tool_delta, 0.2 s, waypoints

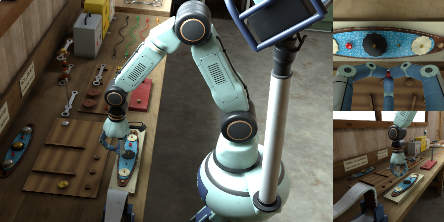R -98 1027 1159, 0 100 0, -56 0 -83, 8, tips 0 -12 132, 10 6 132, -10 6 132. Base. Camera 1090, 5 59 81, 100 -8 0

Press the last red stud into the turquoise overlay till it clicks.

R521509506500501500492t500504497i495497496m505496496 B500500500
